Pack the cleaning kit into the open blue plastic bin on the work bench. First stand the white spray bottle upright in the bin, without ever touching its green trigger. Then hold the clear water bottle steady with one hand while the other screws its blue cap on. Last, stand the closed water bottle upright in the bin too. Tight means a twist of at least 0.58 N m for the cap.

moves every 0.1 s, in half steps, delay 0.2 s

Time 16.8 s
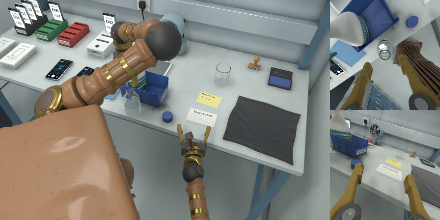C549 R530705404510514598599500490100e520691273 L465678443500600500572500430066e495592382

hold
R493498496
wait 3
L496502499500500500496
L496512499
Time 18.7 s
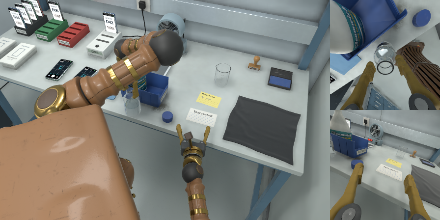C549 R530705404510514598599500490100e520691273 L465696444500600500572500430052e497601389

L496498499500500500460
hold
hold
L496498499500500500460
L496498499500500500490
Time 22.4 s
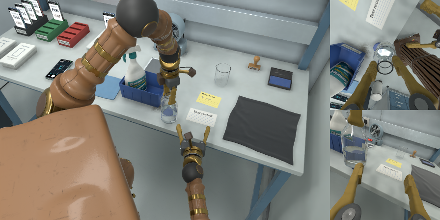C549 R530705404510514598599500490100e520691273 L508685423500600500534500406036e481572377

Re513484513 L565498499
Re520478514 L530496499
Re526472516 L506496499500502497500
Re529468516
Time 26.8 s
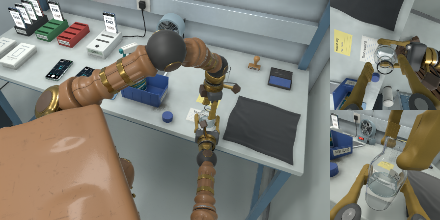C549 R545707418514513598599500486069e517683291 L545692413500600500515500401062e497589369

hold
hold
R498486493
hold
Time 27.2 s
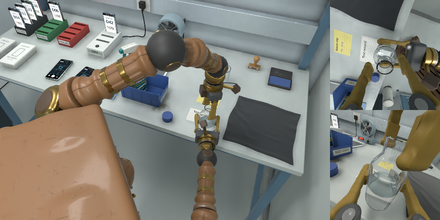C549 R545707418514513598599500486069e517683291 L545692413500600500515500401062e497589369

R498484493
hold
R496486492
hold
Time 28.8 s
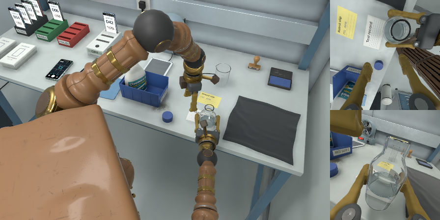C549 R546707418514513598599500486069e517683291 L525690422501600500521500402067e490581375

L415570534502480501500
L426558530502484501500
L442544523500488500500
L463526513500492500500
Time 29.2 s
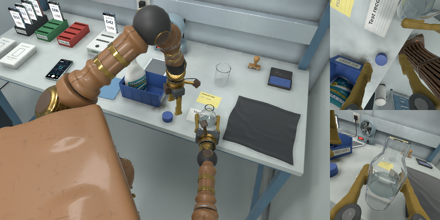C549 R546707418514513598599500486069e517683291 L511703429500600500532500405067e488584387

hold
L490502500
hold
hold
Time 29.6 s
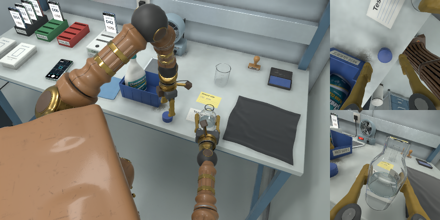C549 R546707418514513598599500486069e517683291 L505708431500600499536499407067e487587394

L496500499
L496516499
L496536499
L496558499503500500500
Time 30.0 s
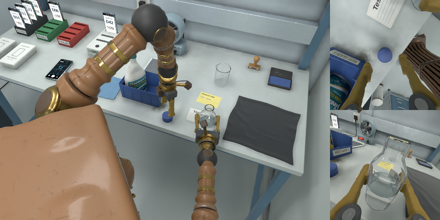C549 R546707418514513598599500486069e517683291 L505708431500600500536500407067e487587394

L496566499501500498493
L496560499
L493546499
L494528501
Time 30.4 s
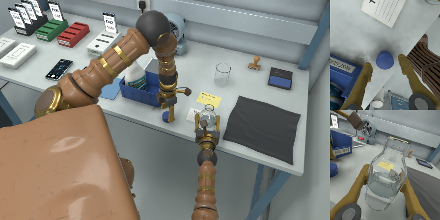C549 R546707418514513598599500486069e517683291 L505718431500600500536500407060e488593398

hold
hold
L496498499501500498460
L496498499500500500460
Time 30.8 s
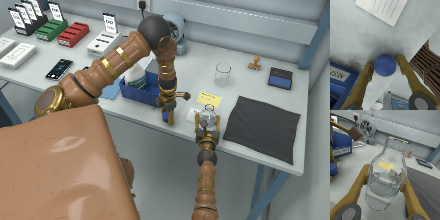C549 R546707418514513598599500486069e517683291 L505724431500600500536500407060e489598401

L496498499500498500460
L496498499502498501460
L496498499501500498490
L494498498501500498490
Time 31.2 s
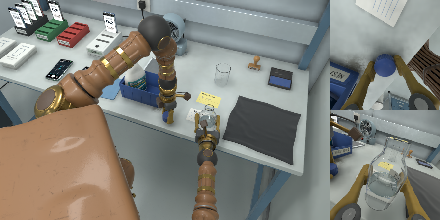C549 R546707418514513598599500486069e517683291 L505724431500600500536500407044e489598401

L493498499500500500490
L494498501
hold
hold
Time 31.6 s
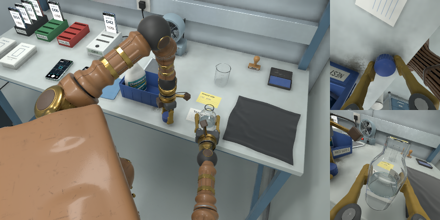C549 R546707418514513598599500486069e517683291 L505723431500600500536500407044e489598401

hold
hold
hold
L496480499
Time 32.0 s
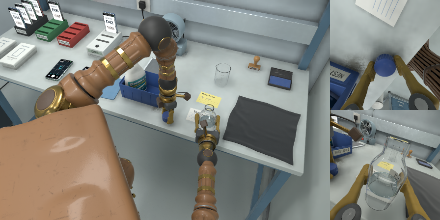C549 R546707418514513598599500486069e517683291 L505723431500600500536500407044e490598401

L497456497
L497422497
L500396497
L503378497
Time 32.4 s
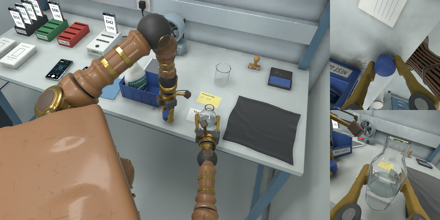C549 R546707418514513598599500486069e517683291 L505719431500600500536500407044e489596400

L507372495
L517372488
L537380481500502500500
L561398470500512500500
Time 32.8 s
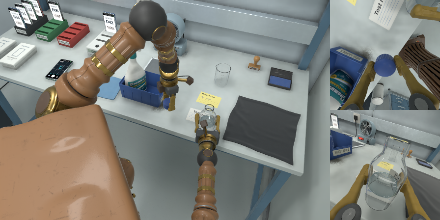C549 R546707418514513598599500486069e517683291 L506698431500600501536500407044e486582389

L583420459500524500500
L600446451500532500500
L609466447500532500500
L611480447498530499500
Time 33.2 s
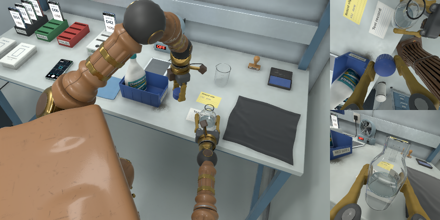C549 R546707418514513598599500486069e517683291 L518681425500600501528501404044e485575375

L609486447498528499500
L588490456498524499500
L562492466498518499500e533548520
L532496480e524538528
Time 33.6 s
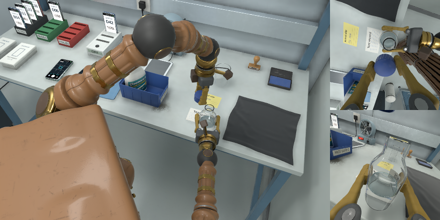C549 R546707418514513598599500486069e517683291 L538678416500600501510501400044e490579367

L512496492500504497500e518532528
hold
hold
hold
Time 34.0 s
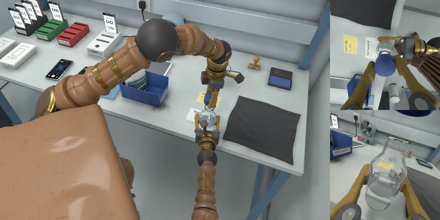C549 R546707418514513598599500486069e517683291 L544677413500600500504500400044e492582367

L497512497
L496526499
L497540497
L496542499
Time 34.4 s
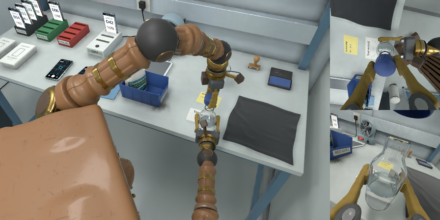C549 R546707418514513598599500486069e518683291 L545678413500600500504500400044e492582368

L496540499
L496534499
L495530496
L495526496501506498500
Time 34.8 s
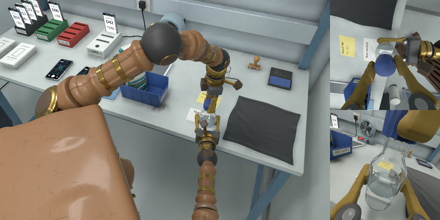C549 R546707418514513598599500486069e518683291 L545686413500600500504500400044e494585369

L495516496500544500500
L496508499500588500500
L494504501500618500500
L494502501500630500500
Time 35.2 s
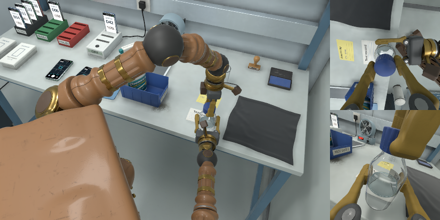C549 R546707418514513598599500486069e517683291 L545690413500600500489500401044e495587371

L493502499500632500500
L494502498500634500500
L493504499500634500500
L494504501500632500500
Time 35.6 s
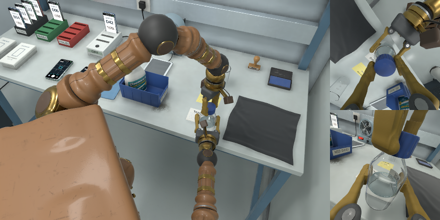C549 R546707418514514598599500486069e517683291 L545690413501600500422500437044e492585378

L494504501500632500500
L494504501500632500500
L493502499500634500500
L493502499500634500500
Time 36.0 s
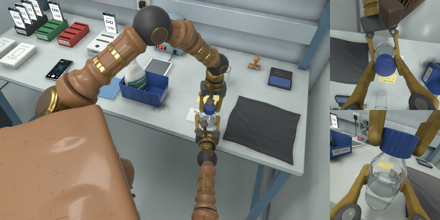C549 R546707418514514598599500486069e517683291 L545690413500600500401500512044e488584386

L493502499500634500500
L494504498500632500500e501550558
L496504499499632502500
L496502499500632503500
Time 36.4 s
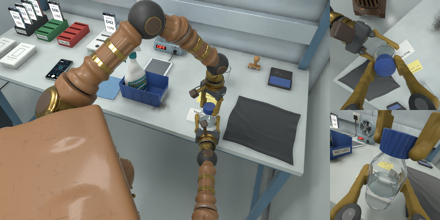C549 R546707418514514598599500486069e518683291 L545690413500600499441501581044e485584394

L494502501500634500500
L493502499500634500500
L493502499500634500500
L493502499502632501500
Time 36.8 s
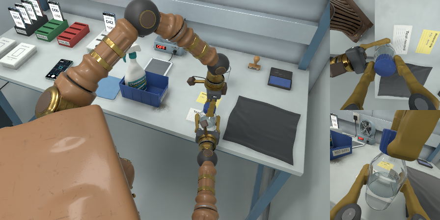C549 R546707418514513598599500486069e518683291 L545690413500600500517500598044e481587402

L494502498502632501500
L494502498502634501500
L493502499500634500500e509562536
L494502501500634500500
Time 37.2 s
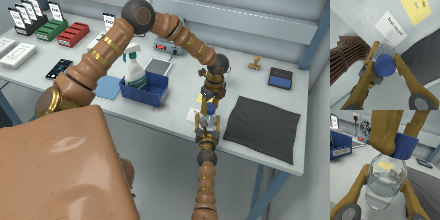C549 R546707418514513598599500486069e517683291 L545690413500600500583500556044e478590409

L494502501500632500500
L494502501500626500500
L494500498502588501500
L494500498502546501500
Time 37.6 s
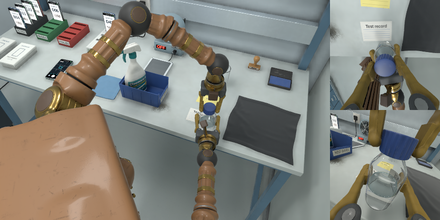C549 R546707418514513598599500486069e517683291 L545690413500600500598500478044e475595415

hold
hold
hold
L494502501500500500515
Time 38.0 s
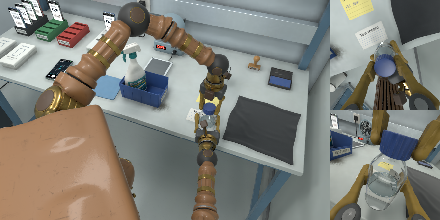C549 R546707418514513598599500486069e517683291 L545690413500600501587500451044e474597417

hold
hold
hold
L494496498502498501500
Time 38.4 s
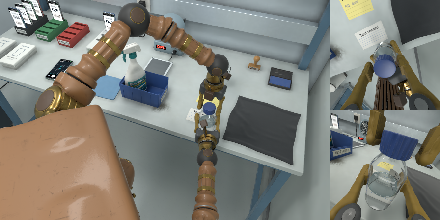C549 R546707418514513598599500486069e518683291 L545691413500600500587500451059e474597417

L494496498502484501500
L496496499500464500500
L496496499501436498500
L496496499501410498500
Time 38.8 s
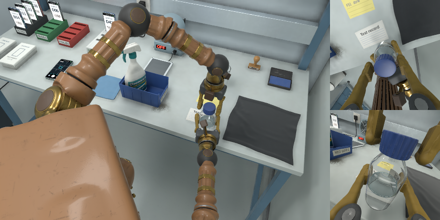C549 R546707418514513598599500486069e518683291 L545691413499600500590501455059e475597417

L494496498502394501500e536512475
L495496496502388501500
L497496497500388500500
L496498499501388498500
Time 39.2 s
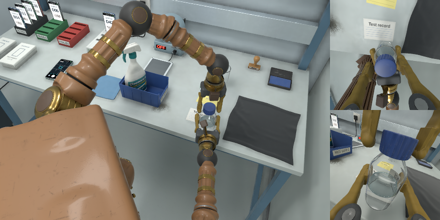C549 R546707418514513598599500486069e517683291 L544690413499600500600501508059e476594414

L496498499501388498500
L496498499502394501500
L497496497500426500500
hold
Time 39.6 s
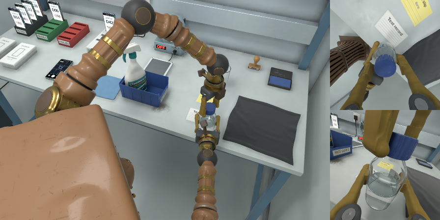C549 R546707418514513598599500486069e517683291 L545690413499600500571500570059e478591409

hold
L494498498500498500460
L494498498502500501460
L496498499502500501460
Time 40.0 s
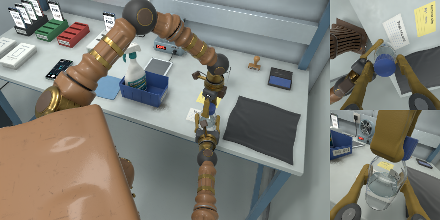C549 R546707418514513598599500486069e517683291 L545690413499600499552501585058e479589407

L496498499500502500490
L496498499500504500490
L494500498501516498490
L494502498501536498500
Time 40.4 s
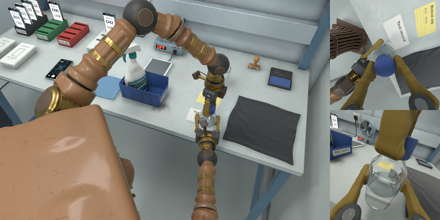C549 R546707418514513598599500486069e517683291 L545690413499600499553501585044e480589407

L494502498500566500500
L494502501500592500500e511554527
L494502501500608500500
L496502499500614500500
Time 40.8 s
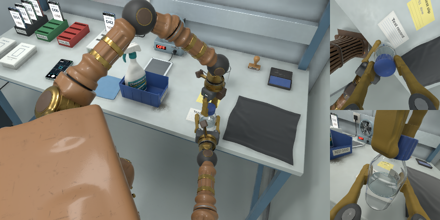C549 R546707418514513598599500486069e517683291 L545691413499600500573501568044e479590408

L494500498500614500500
L494500498500616500500
L494500498500616500500
L494500501500616500500
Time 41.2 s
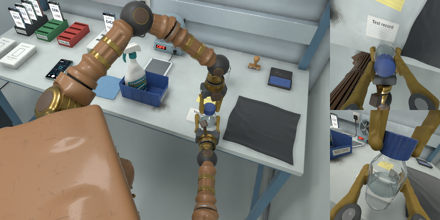C549 R546707418514514598599500486069e518683291 L545691413499600501600501506044e477594413

L494502498500616500500e512556520
L496500499500616500500
L493500499499616502500
L494500501499608502500
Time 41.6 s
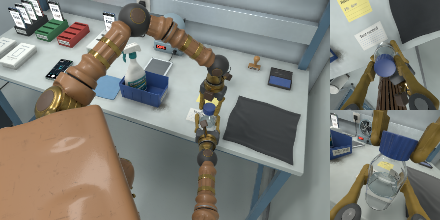C549 R546707418514513598599500486069e518683291 L545691413500600501580501440044e475597417

L494500498499576502500
L494498498500542500500
hold
hold
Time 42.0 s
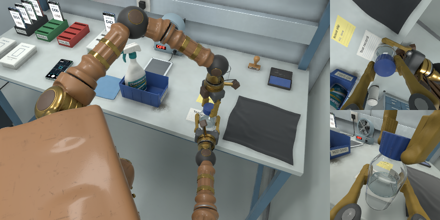C549 R546707418517514598599500483069e518683291 L545691413500600501537501407044e473601420

L494498498
R494484492500492500525
hold
hold
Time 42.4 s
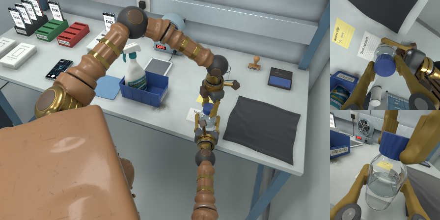C549 R546707418517514598599500483069e518683291 L545691413501600501535501406044e473601420

hold
R498488490 L496490499
R497486479 L494474501500492500500
R494484466 L492452504500484500500
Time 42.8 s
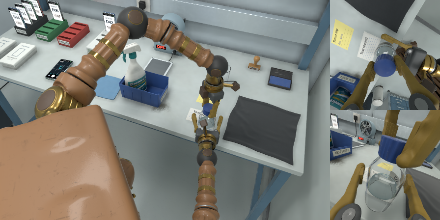C549 R545707418514513598599500486095e518682291 L545692413500600501532501405044e473601421

R491480448 L488418505500470500500
R486478432 L481390510500458500500
R485478420 L461384528500448500500e476466498
R484480419 L439398546500442500500e460474511
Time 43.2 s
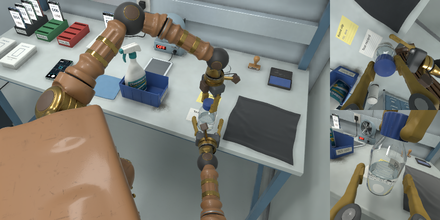C549 R545706413514514598599500486095e523681286 L544683414500600500543500410044e471598420

R487484435 L416434568502440501500
R487488453 L401466582502442501500
R492490472 L393488588502446501500
L392498590502448501500
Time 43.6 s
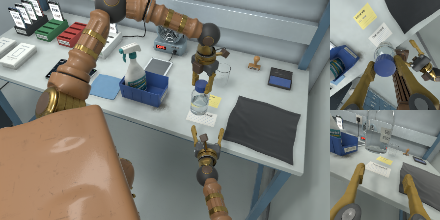C549 R543704400514514598599500486095e533678272 L534667423500600500571500430044e458590423

L391500589502448501500
L389500590502450501500e441528527
L389498590502450501500
L386498590500448503500
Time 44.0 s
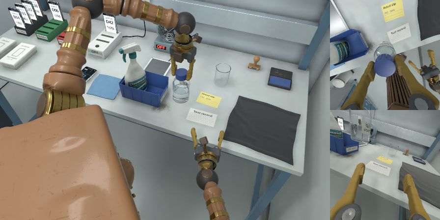C549 R543704397514514598599500486095e534678269 L516667439500600500590500456044e441590429

L388498589500448503500
L392498584502452501500
L407498569502460501500
L425496553502470501500
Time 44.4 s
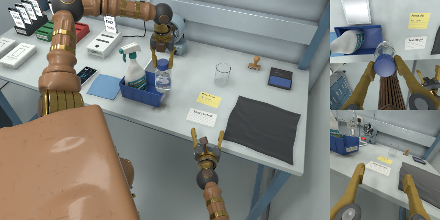C549 R543704397514514598599500486095e534678269 L498667455500600500599500485044e424596434

L452494530500482503500
hold
hold
L488494498502498501500
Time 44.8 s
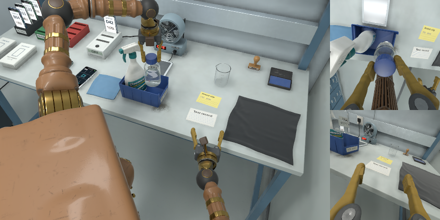C549 R543704397514514598599500486095e534678269 L488668463500600500600500501044e414601435

hold
hold
hold
L491506498e542498506
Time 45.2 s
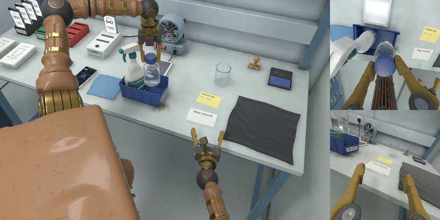C549 R543704397514514598599500486095e534678269 L488668464499600500600501502044e414601435

L491524498
L488552498
L488572498
L487582497
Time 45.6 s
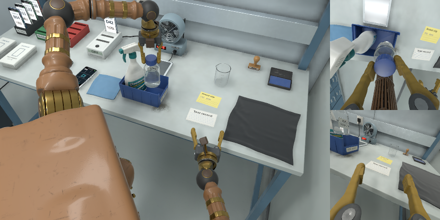C549 R543704397514514598599500486095e534678269 L488671464499600500600501502044e414602435

L488580498
L488564498
L488546498
L490528497
